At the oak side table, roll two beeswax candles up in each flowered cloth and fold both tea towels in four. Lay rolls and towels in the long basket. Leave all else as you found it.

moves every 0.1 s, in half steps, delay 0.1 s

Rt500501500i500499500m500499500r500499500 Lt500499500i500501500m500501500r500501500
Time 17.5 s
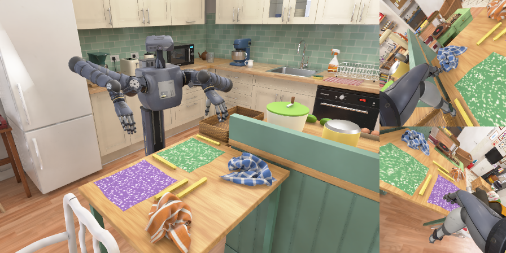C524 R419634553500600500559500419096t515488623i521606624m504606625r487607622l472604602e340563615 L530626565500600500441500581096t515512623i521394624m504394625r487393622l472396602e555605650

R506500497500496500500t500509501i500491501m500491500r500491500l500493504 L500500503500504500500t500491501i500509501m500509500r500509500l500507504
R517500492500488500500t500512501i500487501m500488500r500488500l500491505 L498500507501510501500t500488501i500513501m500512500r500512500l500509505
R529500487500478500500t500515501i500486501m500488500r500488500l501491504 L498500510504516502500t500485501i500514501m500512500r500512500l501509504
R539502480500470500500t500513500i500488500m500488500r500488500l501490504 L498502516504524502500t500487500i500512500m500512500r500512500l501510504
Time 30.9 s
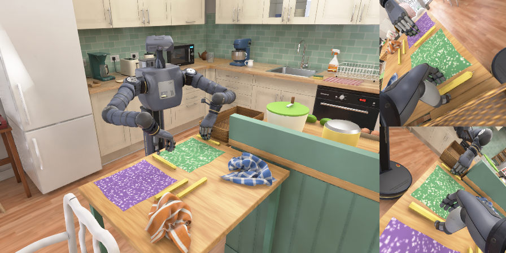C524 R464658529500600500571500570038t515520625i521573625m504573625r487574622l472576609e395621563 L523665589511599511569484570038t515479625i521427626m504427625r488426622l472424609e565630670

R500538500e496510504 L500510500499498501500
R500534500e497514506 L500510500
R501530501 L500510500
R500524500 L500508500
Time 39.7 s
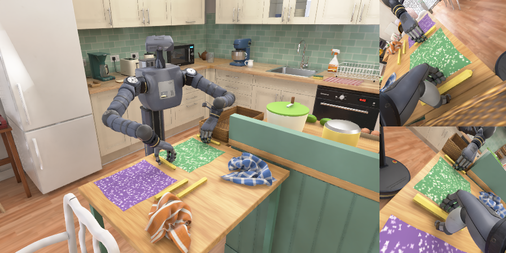C524 R465671529501600500574499567038t515521624i521574626m504573625r487574622l472576609e394626564 L523670588507599507570490571038t515480624i521427625m504426625r487426622l472425610e565634673

hold
Rm499500500
L499500501
hold
hold
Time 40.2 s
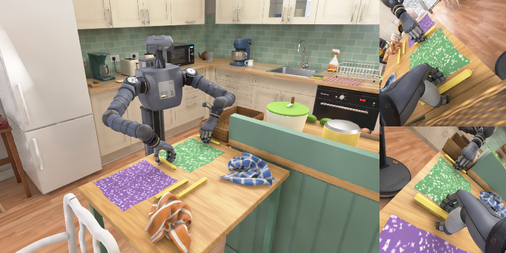C524 R464671529500600500574500567038t515521624i521573626m504573625r487574622l472576609e394626564 L523670589507599507570490571038t515480624i521427625m504426625r487426622l472425610e565634673

Rt500503501i500495500m500496500r500495500l500495500 Lt500495500i500504500m500504500r500504500l500502500
Rt500511501i500487500m500488500r500488500l500487500 Lt500488500i500511500m500511500r500512500l500510500
Rt500511500i500487500m500488500r500488500l500487500 Lt500488500i500512500m500511500r500512500l500511500
Rt500507500i500496500m500495500r500494500l501494500 Lm500508500r500507500
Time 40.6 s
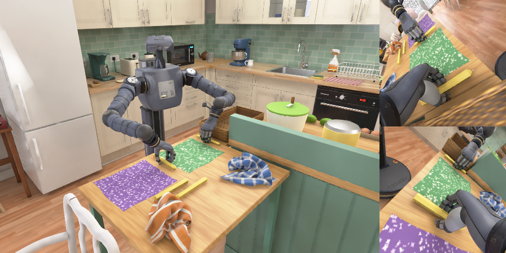C524 R464670529500600500574500567021t515528625i521564626m504564626r487564622l472565609e394626564 L523670589507599507570490571021t515471625i521435626m504435625r487436622l472433610e565634673

R499502499t500508498i500495499m500498499r500494500l501495500 Lt500496498i500500499m500498499r500501500
Rt501516496i500491497m501496498r500497499l500495500 Lt501489496i500502498m500498499r500501499
Rt501520494i500488497m501494498r501496499 Lt502483494i500505498m501501499r500502499
Rr501496498 Lt501486495i500507498
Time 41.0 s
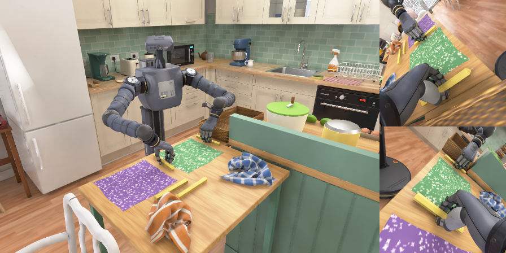C524 R464670529500600500574500567019t516529625i521563626m504563625r487561622l472559609e394626564 L523670589507599507570490571020t516469624i521435625m504434625r487437622l472436610e565634673

Rr500497499 Lt500487496i500510498m500504499r501503499l500502500
Rt501520494i499489496m500494498r500497499
Lm500504499
Lt500486496
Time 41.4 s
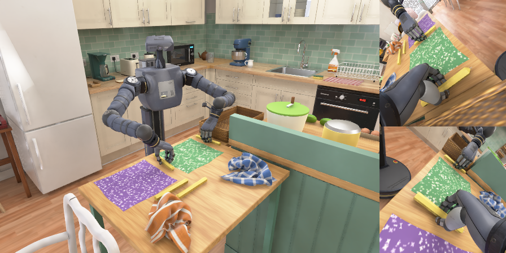C524 R464670529500600500574500567018t516530625i521562626m504562625r487561622l472558609e394626564 L523670589507599507570490571018t516468624i521436625m504435625r488437621l472438610e565634673

hold
R500498500
R500486500
R501472501500502500500 L500498500
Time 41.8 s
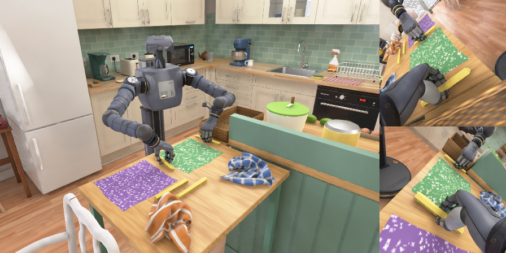C524 R464670529500600500574500567017t516530625i521562626m504562625r487561622l472558609e394626564 L523670589507599507570490571018t516469624i521436625m504436625r488437621l472438610e565634673

R507460504500510500500
R513456507500516500500 L500496500499500499500
R518468513500522500500 L500494500t500485496i499510497m500504499r500502500l500501500
R522484518500528500500 L500494500
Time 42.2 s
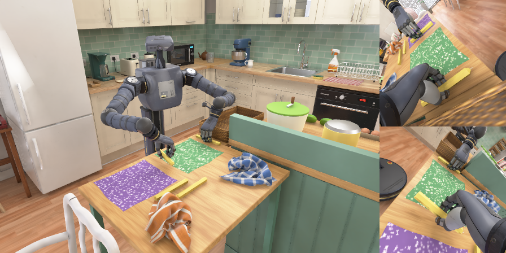C524 R466662530500600500580500560017t516530625i521562626m504562625r487561622l472558609e392624564 L523669588508599507570490571018t516469624i521436625m504436625r488437621l472438610e565634673

R525492518500530500500 L500494500
R526494519500530500500 L500494500
R526494519500530500500 L499494501
R525496521501530499500 L499494501
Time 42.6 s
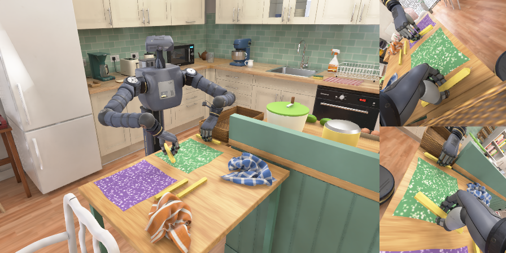C524 R472660534499600500591501541017t516530625i521562626m504562625r487561622l472558609e389624565 L523668588508599507570490571018t516469624i520436625m504436625r488438622l472439610e565634673

R525496521500530500500 L500494500
R525496518500528500500e490494501 L500494500
R525498518499528499500 L500494500
R526498519499530499500 L499494501
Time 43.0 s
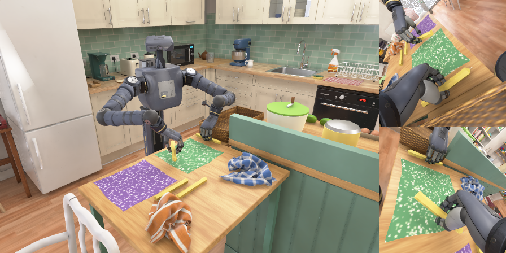C524 R478660538499600500598501519017t516530625i521562626m504562625r487561622l472558609e386624565 L523667588508599507570490571018t516469624i520436625m504436625r488438622l472439610e566633673

R525498521500530500500 L499494501
R523498519500530500500
R526498519500530500500 L500496500
R526498519500530500500 L500494500
